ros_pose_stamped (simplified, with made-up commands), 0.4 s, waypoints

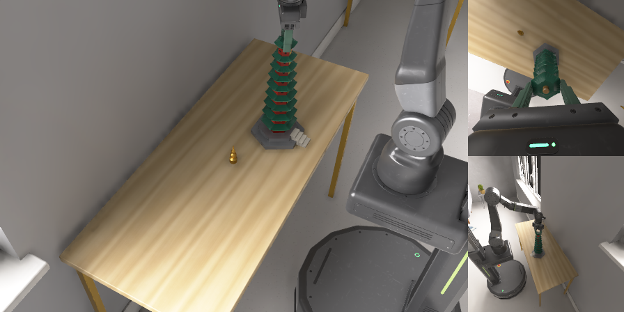R 468 -116 1053, -1 0 -100, 48 -88 0, 55. Base. Camera 59 966 1852, 31 -60 -74, -89 -47 0
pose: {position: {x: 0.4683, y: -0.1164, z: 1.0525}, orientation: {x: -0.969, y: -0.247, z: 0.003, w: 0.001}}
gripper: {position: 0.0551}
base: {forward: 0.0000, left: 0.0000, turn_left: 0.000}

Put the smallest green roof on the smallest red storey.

pose: {position: {x: 0.4683, y: -0.1165, z: 1.0412}, orientation: {x: -0.969, y: -0.247, z: 0.003, w: 0.000}}
gripper: {position: 0.0483}
